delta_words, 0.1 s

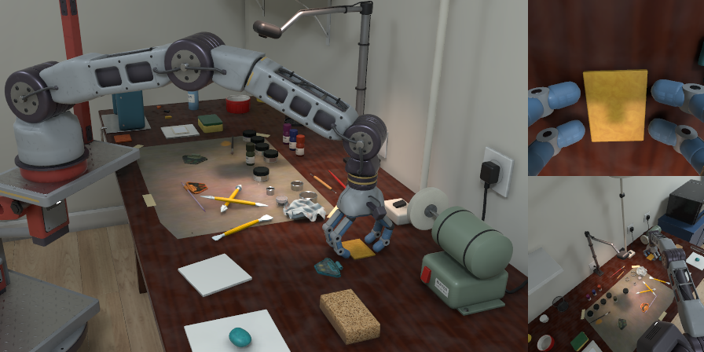R 198 646 1095, 0 100 0, -94 0 -34, 55, tips 18 -35 135, 18 36 135, -18 36 135, -18 -36 135. Base. Camera 648, 0 40 92, 100 0 0

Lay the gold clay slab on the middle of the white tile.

R down 5 tipaway 0 close 10t500505496i500496496m500496496r500504496 B500500500
